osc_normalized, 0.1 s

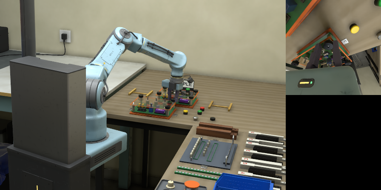R 681 -67 63, 0 -1 -100, -15 -99 1, 32. Base. Camera -1336 -1071 775, 82 49 -30, 52 -85 4

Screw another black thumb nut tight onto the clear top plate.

[0.016, -0.001, 0.001, 0.005, -0.003, 0.306, 0.10, 0.000, 0.000, 0.000]
